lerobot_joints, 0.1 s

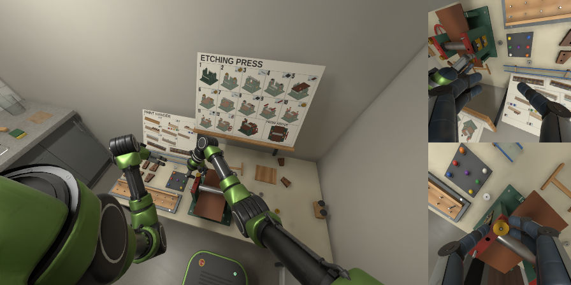R joints -40 37 56 40 -96 88, 491 218 1054, 0 0 -100, 71 -70 0, 32, tips 0 -25 145, 12 24 147, -12 24 146. L joints 35 4 126 0 -100 -128, 457 401 1174, 32 -40 -86, 24 91 -33, 60, tips 0 39 145, 12 -38 146, -12 -37 146. Torso joints 832. Base. Camera 108 23 1833, 62 17 -77, 26 -97 0
{"right_j1.pos": -40.2, "right_j2.pos": 37.1, "right_j3.pos": 56.1, "right_j4.pos": 40.0, "right_j5.pos": -95.7, "right_j6.pos": 88.0, "right_grip.pos": 25, "right_thumb_x.pos": 0.0, "right_thumb_y.pos": -25.2, "right_thumb_z.pos": 145.4, "right_index_x.pos": 11.5, "right_index_y.pos": 23.7, "right_index_z.pos": 146.9, "right_middle_x.pos": -11.5, "right_middle_y.pos": 24.0, "right_middle_z.pos": 146.3, "left_j1.pos": 35.4, "left_j2.pos": 3.8, "left_j3.pos": 125.8, "left_j4.pos": 0.1, "left_j5.pos": -100.3, "left_j6.pos": -127.8, "left_grip.pos": 47, "left_thumb_x.pos": 0.0, "left_thumb_y.pos": 39.1, "left_thumb_z.pos": 145.1, "left_index_x.pos": 11.5, "left_index_y.pos": -38.0, "left_index_z.pos": 146.4, "left_middle_x.pos": -11.5, "left_middle_y.pos": -37.3, "left_middle_z.pos": 146.3, "t1.pos": 831.9, "forward.pos": 0.0, "left.pos": 0.0, "turn_left.pos": 0.0}

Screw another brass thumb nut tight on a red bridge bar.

{"right_j1.pos": -40.1, "right_j2.pos": 37.0, "right_j3.pos": 56.3, "right_j4.pos": 40.1, "right_j5.pos": -95.2, "right_j6.pos": 88.8, "right_grip.pos": 11, "right_thumb_x.pos": 0.0, "right_thumb_y.pos": -14.7, "right_thumb_z.pos": 146.2, "right_index_x.pos": 11.5, "right_index_y.pos": 17.7, "right_index_z.pos": 147.0, "right_middle_x.pos": -11.5, "right_middle_y.pos": 14.4, "right_middle_z.pos": 147.1, "left_j1.pos": 35.4, "left_j2.pos": 3.8, "left_j3.pos": 125.7, "left_j4.pos": 0.1, "left_j5.pos": -100.3, "left_j6.pos": -127.8, "left_grip.pos": 47, "left_thumb_x.pos": 0.0, "left_thumb_y.pos": 39.3, "left_thumb_z.pos": 145.1, "left_index_x.pos": 11.5, "left_index_y.pos": -38.3, "left_index_z.pos": 146.4, "left_middle_x.pos": -11.5, "left_middle_y.pos": -37.0, "left_middle_z.pos": 146.0, "t1.pos": 831.9, "forward.pos": 0.0, "left.pos": 0.1, "turn_left.pos": 0.0}
